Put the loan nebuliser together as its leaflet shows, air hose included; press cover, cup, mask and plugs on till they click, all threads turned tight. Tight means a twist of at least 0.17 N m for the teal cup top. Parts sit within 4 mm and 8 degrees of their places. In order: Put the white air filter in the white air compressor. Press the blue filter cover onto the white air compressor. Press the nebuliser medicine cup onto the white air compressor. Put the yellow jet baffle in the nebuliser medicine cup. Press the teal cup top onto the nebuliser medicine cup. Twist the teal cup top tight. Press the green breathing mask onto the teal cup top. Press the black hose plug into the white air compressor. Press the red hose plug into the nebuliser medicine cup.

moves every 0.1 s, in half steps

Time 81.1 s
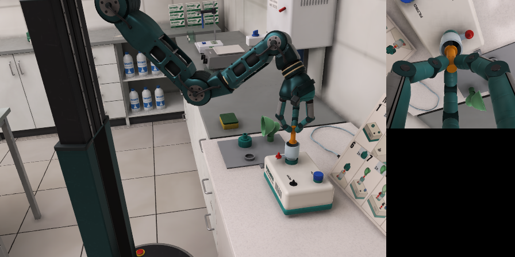C526 R562616473499600501435499576008t500488651i512507652m490506652e497591502

R501526503501500503500
R500532500
R500538500
R500538500
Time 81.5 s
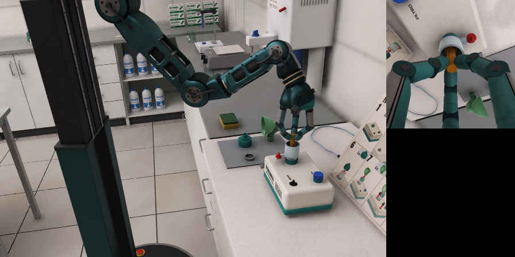C526 R562623473498600501435498576008t500488651i512507652m490506652e495592503

R500528500
R500516500
hold
R500502500
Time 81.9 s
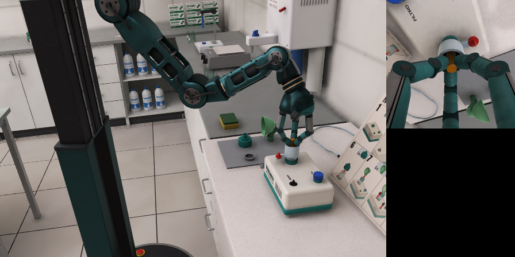C526 R562626473498600501435498576008t500488651i512507652m490506652e494594503

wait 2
Rt500505498i492495496m508496496
R500498500t500499500i499500500m501500500
Ri501500500m499500500
R500498500t500499500i501501500m499501500
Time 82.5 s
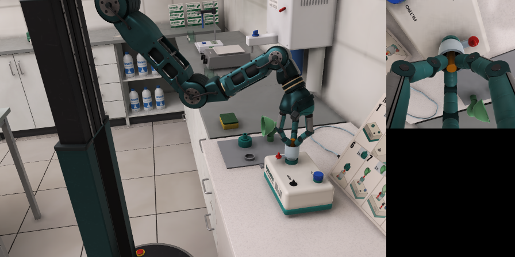C526 R562626473498600501435498576011t500487652i513508652m489506653e494594503

Rt500498499i502501499m499501499
Rt500497499i502501499m498501499
R500498500t500491500i508504500m491505500
R500496500t500486501i512507501m487508500
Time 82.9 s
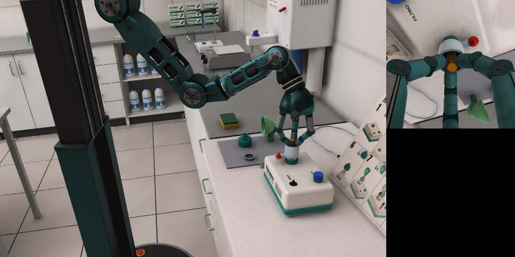C526 R562625473498600501435498576018t500482651i516509652m486508652e494593503

R500484500t500483501i515509501m484509500
R498474506t500482500i516509500m484509500
R488470530500496500500t500488500i510506500
R475480559500490500500
